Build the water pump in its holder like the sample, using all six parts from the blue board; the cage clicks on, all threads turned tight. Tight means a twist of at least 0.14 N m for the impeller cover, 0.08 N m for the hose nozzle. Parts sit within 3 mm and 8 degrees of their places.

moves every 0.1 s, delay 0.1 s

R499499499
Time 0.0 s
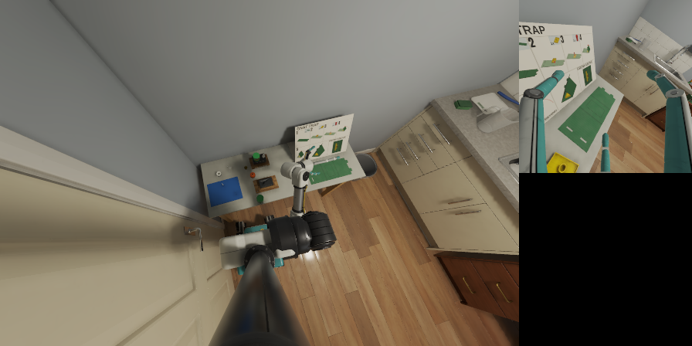C569 R595737366579545543548500412175t500404700i583548700m417548700e549749255

hold
R500498500500500499500
R501497501500500497500
R502495502500500494500
R502494504500499492500
R503492506499499489500e513499502
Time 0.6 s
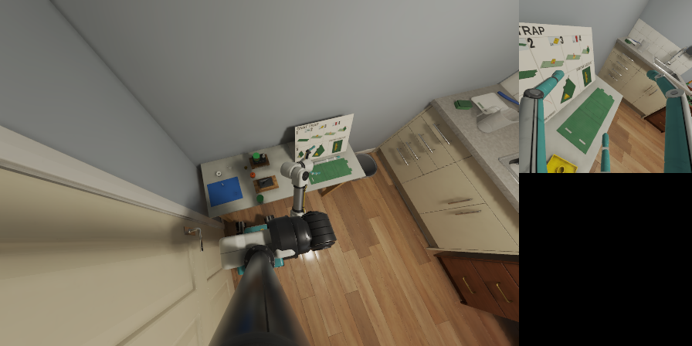C569 R596736366580543543548499412175t500404700i583548700m417548700e550749255

R503489508499499486500e517499504
R504486510500499483500e519499505
R503484513500498480500e521498505
R501481514500497478500e523497504
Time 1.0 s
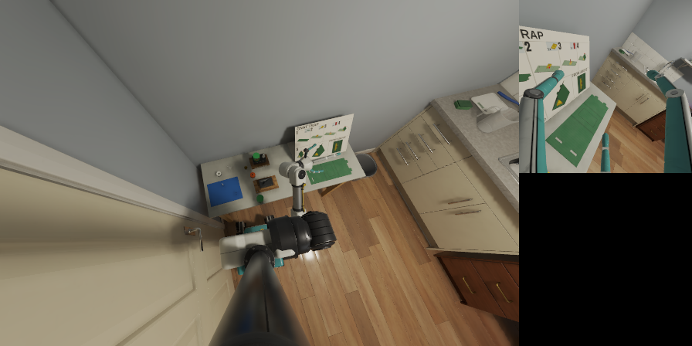C569 R598732369585532543548491412175t500404700i583548700m417548700e554749256

R498478516500496474500e526496505
R494475517500495471500e529495505
R489472518500494468500e531495506
R482470519501493465500e533493506
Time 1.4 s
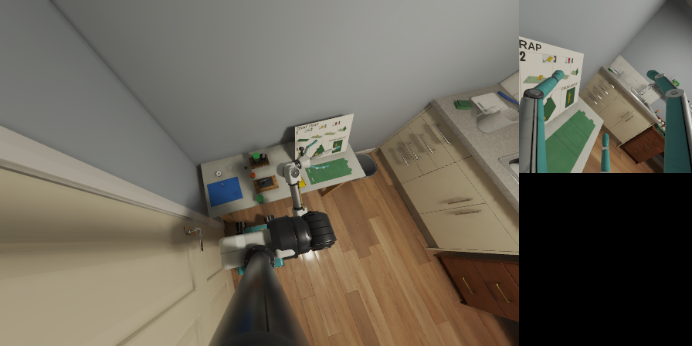C569 R598725374588508546547478414175t500404700i583548700m417548700e561748258

R474468519502491462500e535492507
R465468518502490458500e538490507
R457469516502488455500e541487507
R449472513501487451500e545484507
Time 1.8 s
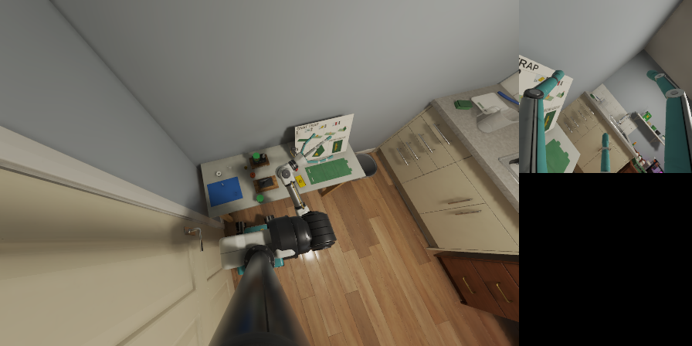C569 R591713381580473553542461418175t500404700i583548700m417548700e571745260

R442476508501487447500e549480508
R438482503502488442500e553476509
R438487498503490437500e557471510
R439492495505492432500e558466511
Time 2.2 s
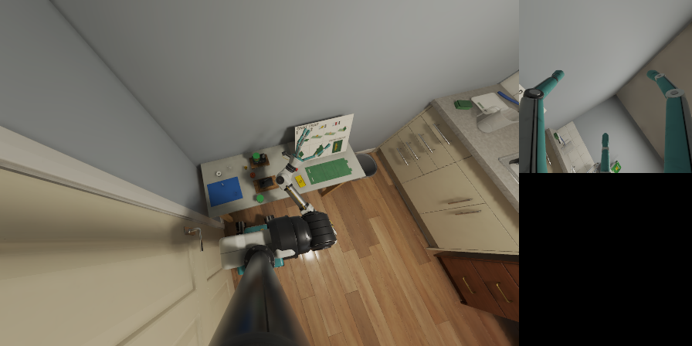C569 R572702386546436562525442422175t500404700i583548700m417548700e586740263

R439496495508493430500e555464513
R437502499509493431500e547466514
R434511505508493433500e536471516
R432521510507493436500e525478517
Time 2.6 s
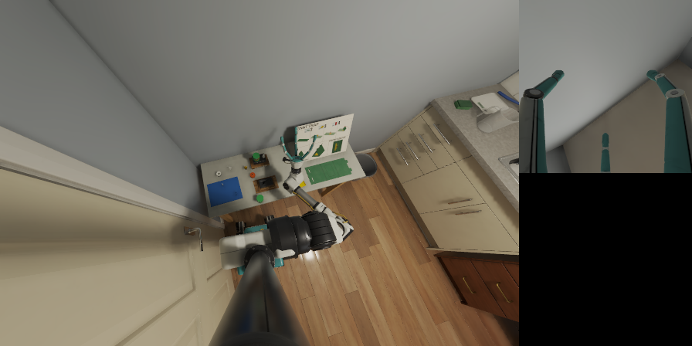C569 R548699385484421559486443419175t500404700i583548700m417548700e602730266

R433528513506494440500e517483519
R434529513508495444500e510487522
R434521508513496449500e506490526
R430508498521495454500e503490531
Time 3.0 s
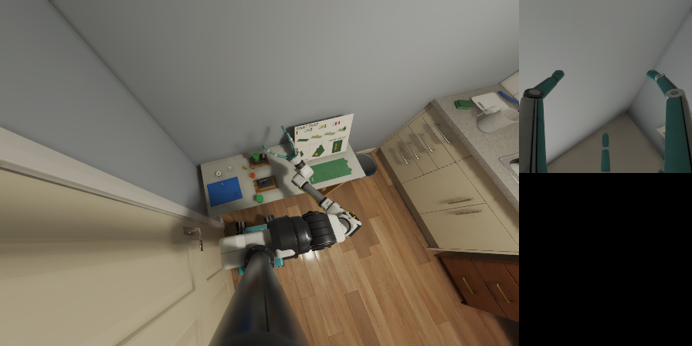C569 R522708388433445551461468414175t500404700i583548700m417548700e608724272

R424491481530491460500e501489537
R417477460539484465500e499486543
R413470436547477470500e498483547
R415473415552470473500e497480550
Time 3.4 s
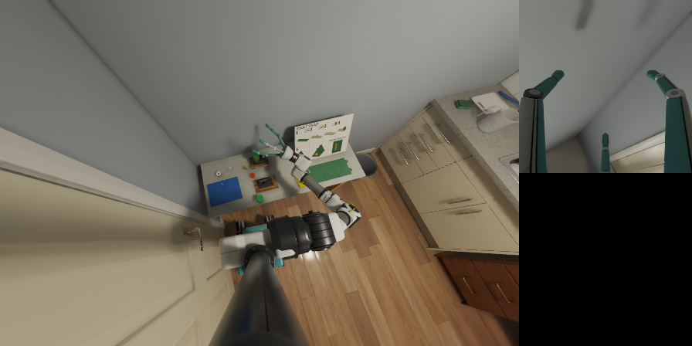C569 R497710383410471532463512408175t500404700i583548700m417548700e608722282

R424483400554465475500e496478551
R437499395554463477500e495476550
R453515398552462477500e493475548
R468530407550463477500
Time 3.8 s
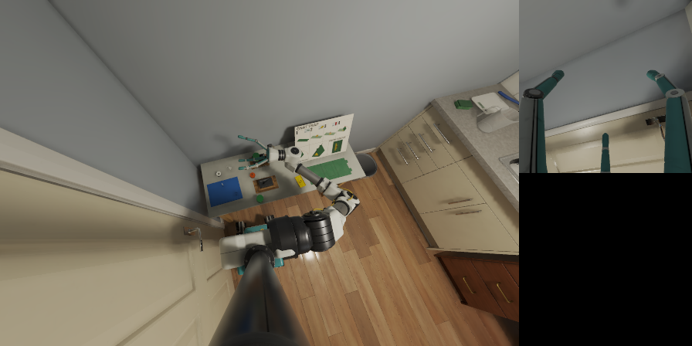C569 R472706353401493489503567426175t500404700i583548700m417548700e606716297

R481540420547465477500
R491548434544467477500
R499551449542470477500
R506552465540473477500
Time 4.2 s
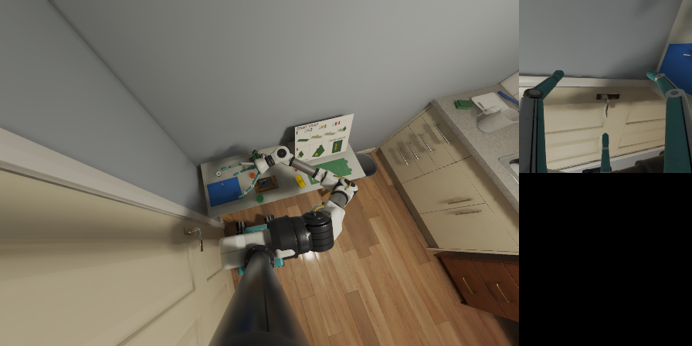C569 R464720324414531460542588478175t500404700i583548700m417548700e603709311

R511551480539477478500
R514548494538480479500e486476532
R517543506537482480500e487475530
R518537516536485481500e488473528
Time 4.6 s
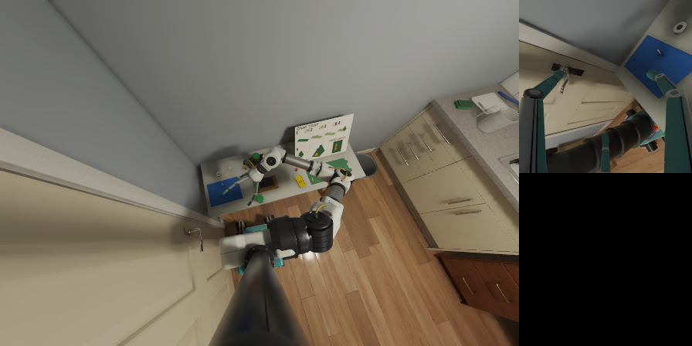C569 R468739315437567461561574528175t500404700i583548700m417548700e598702322

R518531525534487482500e488475525
R517524530532489483500e489476522
R516518534530491485500e490477520
R515512535529492487500e491477517
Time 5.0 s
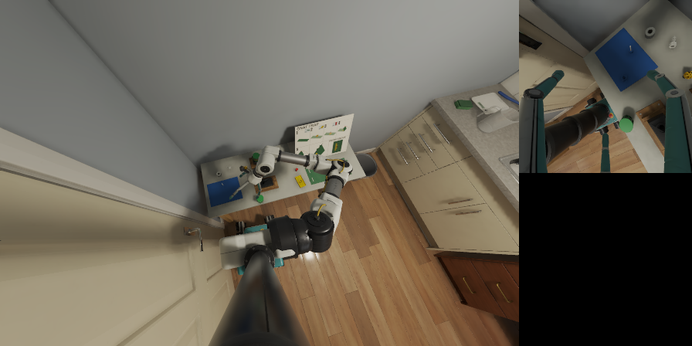C569 R476752324458589483566544561175t500404700i583548700m417548700e594694330

R513507536527493488500e493480515
R511502534525494490500e494480513
R509499533522496491500e495481512
R508496530519497493500e496483509
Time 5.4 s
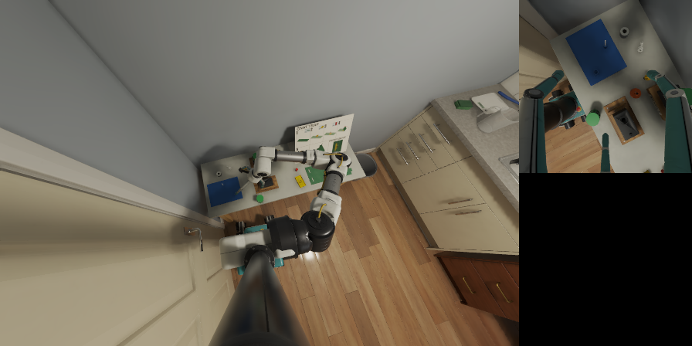C569 R481756337471595508565514575175t500404700i583548700m417548700e591688336

R506495526516497494500e497486507
R505494521514498495500e498488506
R503495517511498496500
R502495512509499497500
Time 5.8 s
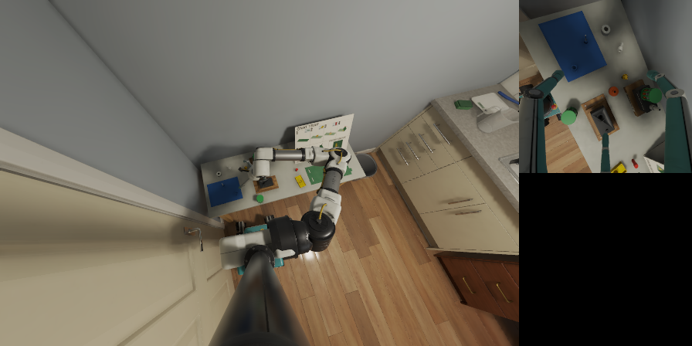C569 R485755347477594525562494578175t500404700i583548700m417548700e589683339

R501496507
hold
hold
hold
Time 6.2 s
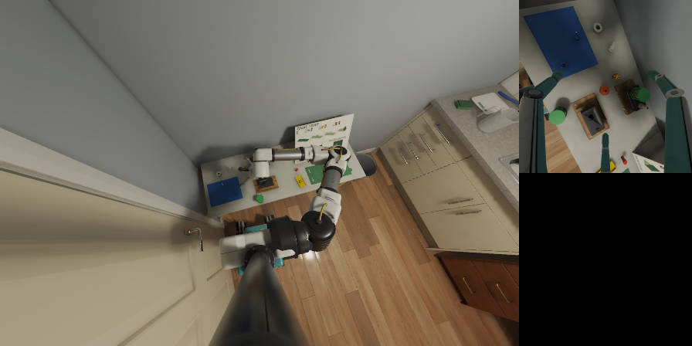C569 R486754351479592532561487578175t500404700i583548700m417548700e588682340

hold
hold
hold
R498498498
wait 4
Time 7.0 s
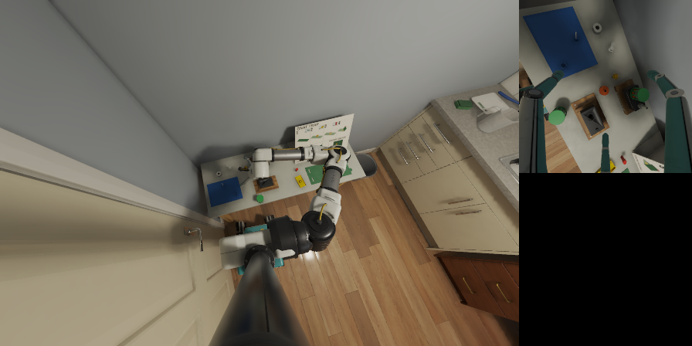C569 R485753351479592532561487578175t500404700i583548700m417548700e588681340

R492496498500503501500t500505500i495497500m505497500
R483495497499506503500t500511500i490495500m510495500
R468497495497509504500t500512500i490494500m510494500
R455501493496510506500t500511500i491494500m509494500
R445507491496510507500t500511500i491494500m509494500
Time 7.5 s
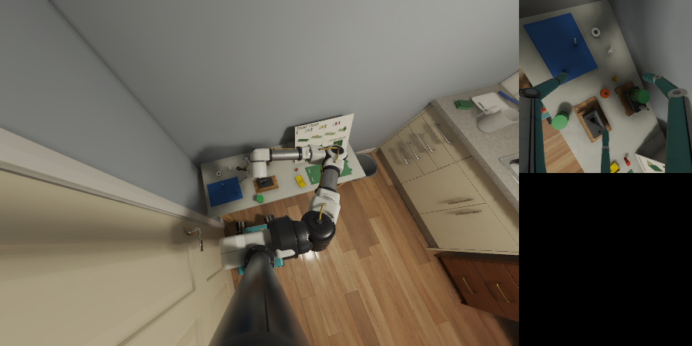C569 R481752351478592532565489575158t500415700i573543700m427543700e584683342

R439512491495509508500t500511500i490495500m510495500
R437517491495509509500t500511500i490495500m510495500
R438521491494510509500t500511500i490495500m510495500
R439525491492510506500t500511500i490494500m510494500
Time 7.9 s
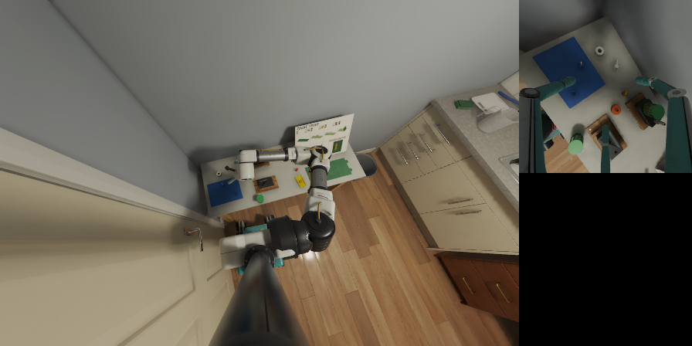C569 R463756348474592530574499568129t500430700i561536700m439536700e568690344

R440529492490510502500t500511500i490494500m510494500
R443533493487510497500t500511500i490494500m510494500
R448538494485511492500t500511500i490494500m510494500
R458538497484511488500t500512500i490494500m510494500
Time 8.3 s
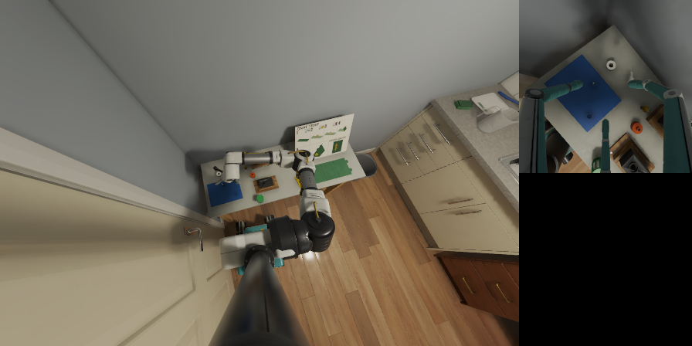C569 R444765346474594523581508559099t500445700i548528700m452528700e550698343

R469537498485511486500t500512500i490494500m510494500
R480530499486511485500t500512500i490494500m510494500
R488522500487511485500t500512500i489494500m511494500
R494512500491508489500t500512500i489494500m511494500
